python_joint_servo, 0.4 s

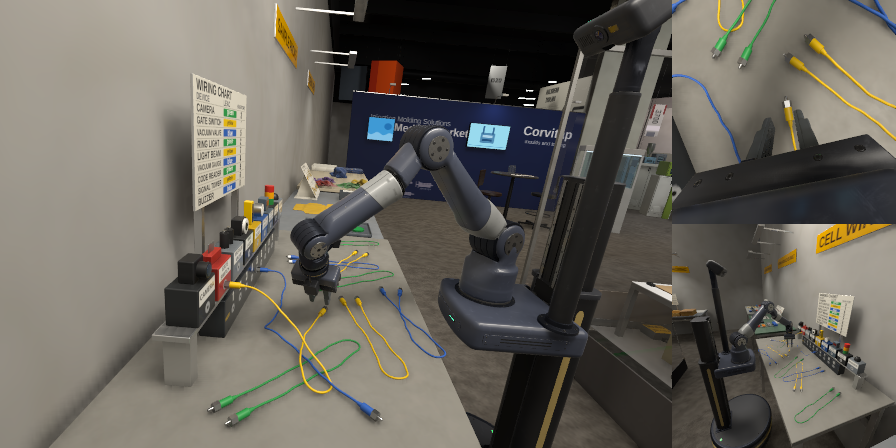R joints -22 56 68 -24 77 138, 537 102 58, -13 -48 -86, -96 27 0, 30. Torso joints 530. Base. Camera 529 899 474, -2 -97 -26, -100 0 9
arm.servo_j([-0.391, 0.978, 1.182, -0.418, 1.344, 2.410])
arm.gripper.move(0.030)
torso.move(0.530)
base.move(0.000, 0.000, 0.000)

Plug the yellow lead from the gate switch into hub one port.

arm.servo_j([-0.374, 0.996, 1.190, -0.396, 1.342, 2.468])
arm.gripper.move(0.023)
